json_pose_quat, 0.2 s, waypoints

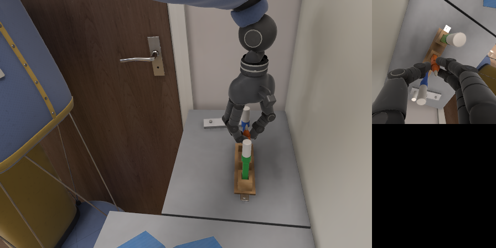R 773 91 128, -3 -3 -100, -85 -53 4, 9, tips 0 -17 176, 15 13 177, -15 15 178. Camera 821 -468 590, -29 74 -60, 95 30 -9
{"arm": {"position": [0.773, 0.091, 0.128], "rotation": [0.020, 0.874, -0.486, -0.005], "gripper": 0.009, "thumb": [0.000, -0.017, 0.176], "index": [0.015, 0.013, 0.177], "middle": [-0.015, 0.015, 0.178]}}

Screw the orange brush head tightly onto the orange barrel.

{"arm": {"position": [0.772, 0.088, 0.126], "rotation": [0.015, 0.639, -0.769, -0.016], "gripper": 0.000, "thumb": [0.000, -0.006, 0.173], "index": [0.015, 0.006, 0.174], "middle": [-0.015, 0.003, 0.173]}}
